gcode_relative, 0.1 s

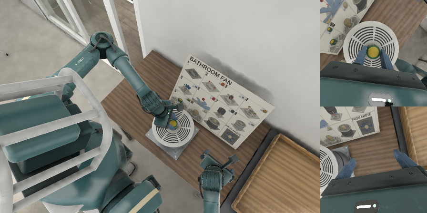R 392 -296 155, 52 6 -85, 11 -99 -1, 110. L 374 -48 153, 21 -36 -91, -85 -52 0, 38. Base. Camera 155 -243 1051, 24 30 -92, 73 -68 -4

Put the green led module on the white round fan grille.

T2 G91 G1 X0.0 Y0.0 Z-2.0 A0.0 B0.0 C0.0 S28.4
